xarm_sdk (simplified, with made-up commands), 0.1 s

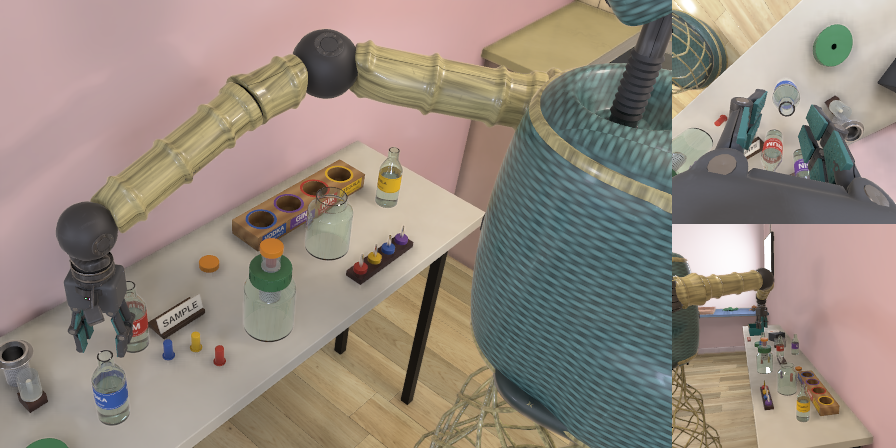R 666 446 214, 0 0 -100, 90 44 0, 54. Base. Camera -40 1032 1197, 35 -69 -63, -85 -51 8
arm.set_servo_cartesian([666.0, 445.8, 213.7, -179.9, 0.0, 115.8])
arm.set_gripper_position(411)
base.move(0.0, 0.0, 0.0)

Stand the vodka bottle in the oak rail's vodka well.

arm.set_servo_cartesian([669.0, 444.8, 203.4, -180.0, 0.0, 115.8])
base.move(0.1, 0.0, 0.0)
